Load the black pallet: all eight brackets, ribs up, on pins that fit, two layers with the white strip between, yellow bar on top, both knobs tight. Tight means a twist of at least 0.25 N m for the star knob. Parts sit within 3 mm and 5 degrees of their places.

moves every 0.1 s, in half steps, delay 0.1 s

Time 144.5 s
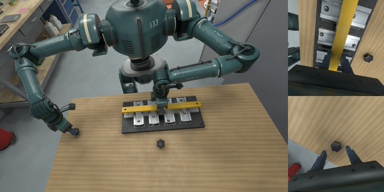C556 R393666315500600501579500438061e356593378 L510657337501600500504500400030e583595350

R500502500
hold
R500500500500498500500
hold
hold
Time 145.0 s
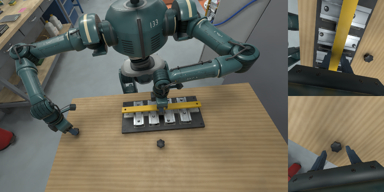C556 R393667315500600501579500439061e356593378 L510657337501600500504500400030e583595350

L502498500500498500500
L502502502
L500508502
L500512500
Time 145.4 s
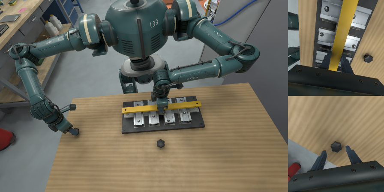C556 R393667315500600501579500439061e356593378 L510658337501600500505500400030e583595350

L500514500
L500516500
L500518500
L500518500
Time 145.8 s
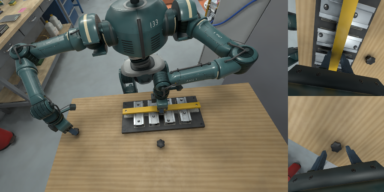C556 R393667315500600501579500439061e356593378 L510661337501600500505500400030e583597350

L500512500
L500506500
L500502500
hold
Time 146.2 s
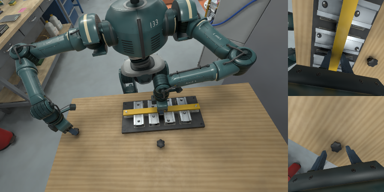C556 R393667315500600501579500439061e356593378 L510664337501600500505500400030e583598350

hold
L500498500
hold
hold
hold
L500500500500500500520
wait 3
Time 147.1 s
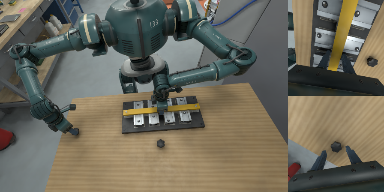C556 R393667315500600501579500439061e356593378 L510664337501600500505500400042e583598350

hold
hold
L500494500
L500480498
L500468486500492500500
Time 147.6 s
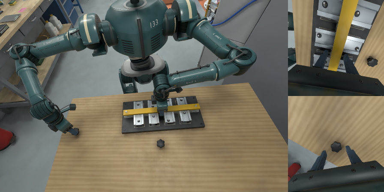C556 R393667315500600501579500439061e356593378 L510664337501600500505500400050e583598350

L496460463500478500500
L496464443500462500500
L495476435500444500500
L495490435500434500500
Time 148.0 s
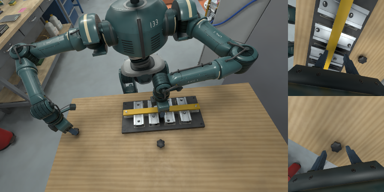C556 R393667315500600501579500439061e356593378 L510656330501600500520500402050e581595349

L494496433500430500500
L494500431500430500500e471500487
L496500431498430500500e471494487
L496502433498430500500
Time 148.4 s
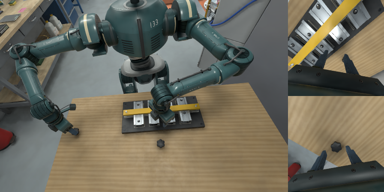C556 R393667315500600501579500439061e356593378 L509655316501600501565500424050e576595346

L496508433498430500500
L495516439500434500500
L496526449500438502500
L496532461498448502500
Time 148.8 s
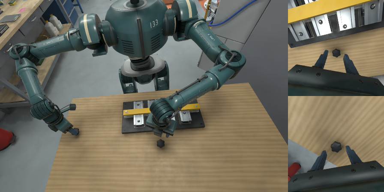C556 R393667315500600501579500439061e356593378 L508656302501600501594499466050e569596343

L499536478498462500500
L501532488498476498500
L500526496
L498518500
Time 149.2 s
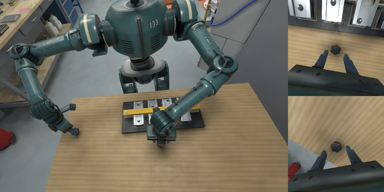C556 R393667315500600501579500439061e356593378 L508663296501600500600499496050e565600343

L500510500
L500506500
hold
L500500500
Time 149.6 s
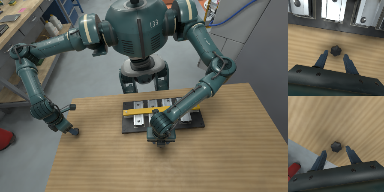C556 R393667315500600501579500439061e356593378 L508666296501600500600499496050e565602343

hold
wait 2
L500514500e498500500
L500528500500500502500
L500536502
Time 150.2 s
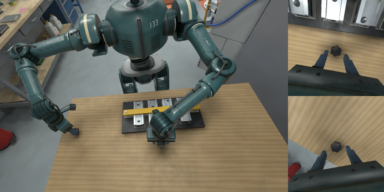C556 R393667315500600501579500439061e356593378 L508668296501600500600499496050e564602343

L502538502
L500532500
L500524500
hold
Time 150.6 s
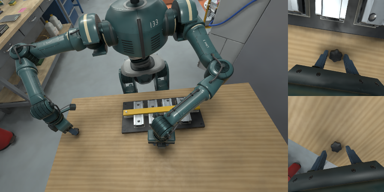C556 R393667315500600501579500439061e356593378 L508675296500600500600500496050e564606343

L500504500
hold
hold
L500500500502500500477
hold
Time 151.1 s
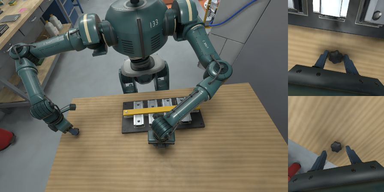C556 R393667315500600501579500439061e356593378 L508676296500600500600500496050e564606343

L500500500500500500500
hold
hold
hold
L500490500
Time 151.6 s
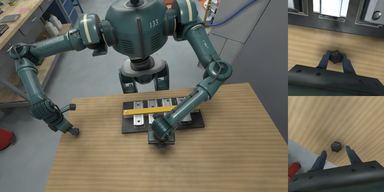C556 R393667315500600501579500439061e356593378 L508676296500600500600500496038e563606343

L500474500
L507452507500492500500
L520428516500478500500e538458504
L539426533500462500500
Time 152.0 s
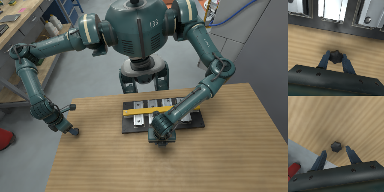C556 R393667315500600501579500439061e356593378 L510667298500600500600500503038e568601344

L558442553502446500500
L573464565502438500500
L579478569502436500500
L580486573502434500500
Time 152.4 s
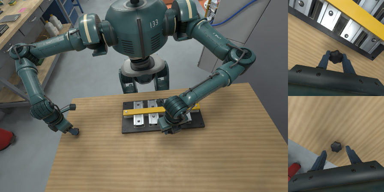C556 R393667315500600501579500439061e356593378 L522658308500600499592500539038e581597349

L582490574502434498500
L582490574502434498500e581488570
L582490572502436500500
L577490569502438500500
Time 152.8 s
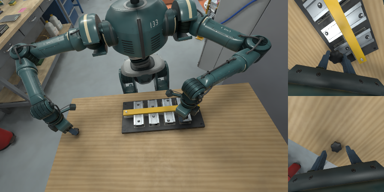C556 R393667315500600501579500439061e356593378 L539655324501600500564500577038e599596362

L569492562502444500500
L557496551502458500500
L544502539502472500500
L529506527500482498500
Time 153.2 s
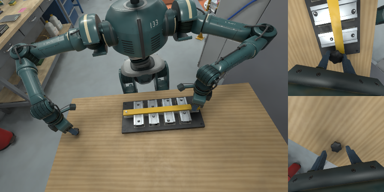C556 R393667315500600501579500439061e356593378 L553654337500600500530500595038e613595381

L518510516500492498500
L509510507
hold
L500502500
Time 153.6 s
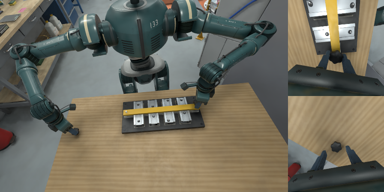C556 R393667315500600501579500439061e356593378 L556655340501600500527499596038e615595384

L500502500
hold
hold
hold
R502514500500500500488 L500502500
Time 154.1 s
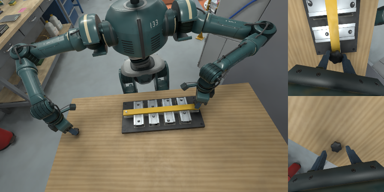C556 R393667315500600501579500439061e356593378 L556656340501600500527500596038e615595384

R502528498 L500506500500500502500
R502538498500502500500 L498510498
R500540500 L500510498
R500534502 L500508500
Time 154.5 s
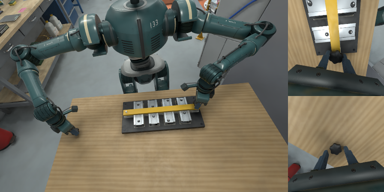C556 R393672315500600501579500438049e357594376 L555657339500600500527500596038e615596385

R500522500 L500508502
R500510500 L500506500
hold
L500504500
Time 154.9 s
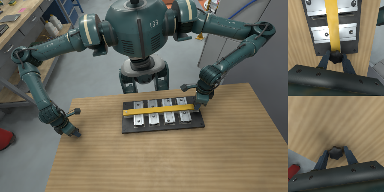C556 R393677315500600501579500438049e357596375 L555658339500600500527500596038e615596385

R500500500
hold
hold
R500500500500500500477
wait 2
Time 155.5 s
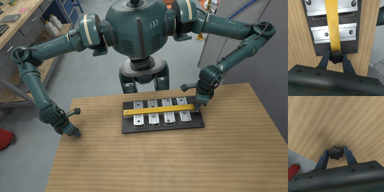C556 R393677315500600501579500438039e357596375 L555658339500600500527500596038e615597385

hold
hold
hold
R500492498
R500476500
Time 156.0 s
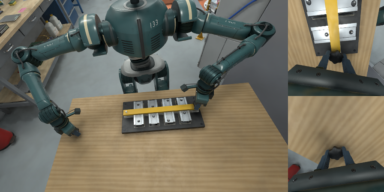C556 R393677315500600501579500438037e357596375 L555658339500600500527500596038e615597385

R510452501500492500500
R523430507500480500500
R547428513500466500500
R572444520500452500500
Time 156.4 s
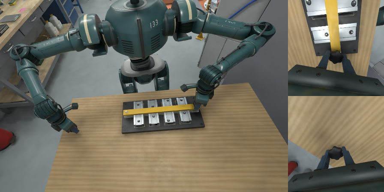C556 R396665316500600500584500446037e356594377 L555658339500600500527500596038e615597385

R592464524502444500500
R600478525502442500500
R604488528500440500500e522510444
R604490528500440500500
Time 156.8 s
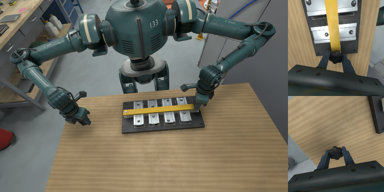C556 R416658321500600501599500484037e358595371 L555658339500600500527500596038e615597385

R602490528500442500500
R602490528502442500500
R604490528502442500500
R604490528500442498500
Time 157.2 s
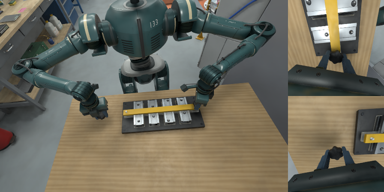C556 R437656328499600501596500528037e366598357 L555658339500600500527500596038e615596385

R596492527500444498500
R586494524500450500500
R570498520500462500500
R553502514500476500500
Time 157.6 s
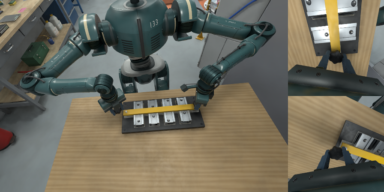C556 R458654334499600500576500565037e384603339 L555658339500600500527500596038e615596385

R535506508500488498500e531500477
R522508504
R510508503
R504506500500500500500
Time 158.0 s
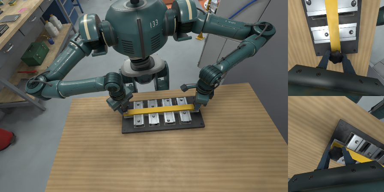C556 R464656335500600500573500569037e388603335 L555658339500600500527500596038e615596385

hold
R500502500
hold
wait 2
R500502500502500500500
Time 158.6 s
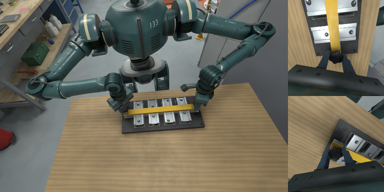C556 R464656335500600500573500569037e389604335 L555658339500600500527500596038e615596385

R500506500
R500508500
R500510500
R500510500
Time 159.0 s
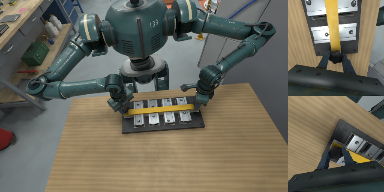C556 R464658336500600501573499569037e389604335 L555658339500600500527500596038e615596385

R500508500
R500506500
hold
R498502500
hold
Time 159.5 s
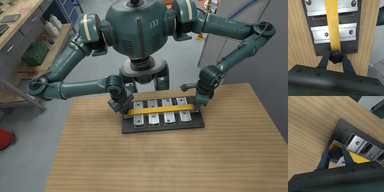C556 R464659335500600501573499569037e389605336 L555658339500600500527500596038e615596385

hold
R498502500500548500500 L500504500500548500500
R498502500500596500500 L500504500500596500500e502492500
R498502500502616502500 L500504500500616500500
R498502500502618502500 L500504500498618500500
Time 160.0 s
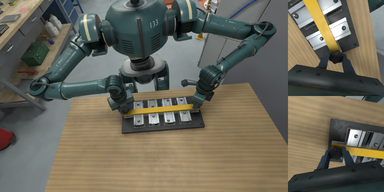C556 R464659335500600501595499532037e389606336 L555658339500600500565500576038e614596384

R498502500500618502500 L500504500498620500500
R498502500500618502500 L500504500498618500500e498494498
R498502500500618502500 L500504500498618500500
R498502500502616502500 L500504500498618500500
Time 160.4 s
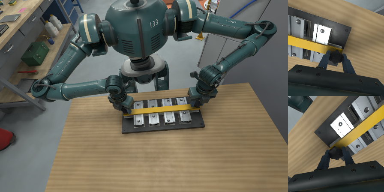C556 R464659335500600501585500448037e389609337 L555658339500600501600500500038e614595384

R498502500502616502500 L500504500498620500500
R498502500502618502500 L500504500498620502500e498496500
R498502500502620502500 L500504500500620502500
R498502500502618502500 L500504500500618500500
